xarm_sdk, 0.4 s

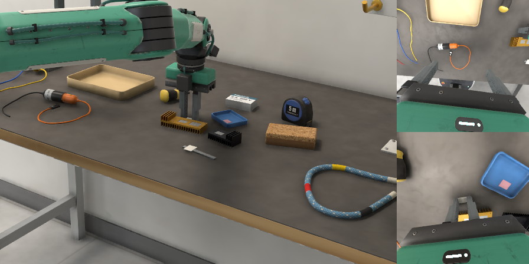R 778 -231 832, 0 0 -100, 23 -97 0, 19. L 655 15 1045, 0 0 -100, 0 -100 0, 110. Camera -388 -1148 1435, 73 56 -40, 62 -79 3
right.set_servo_cartesian([778.1, -230.7, 832.0, 180.0, -0.2, 13.5])
right.set_gripper_position(148)
left.set_servo_cartesian([655.0, 15.5, 1045.1, -179.9, 0.1, 0.0])
left.set_gripper_position(850)

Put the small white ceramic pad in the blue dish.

right.set_servo_cartesian([777.9, -230.0, 841.0, 179.9, -0.3, 13.3])
right.set_gripper_position(142)
left.set_servo_cartesian([655.7, 15.2, 1044.7, -179.9, 0.1, 0.0])
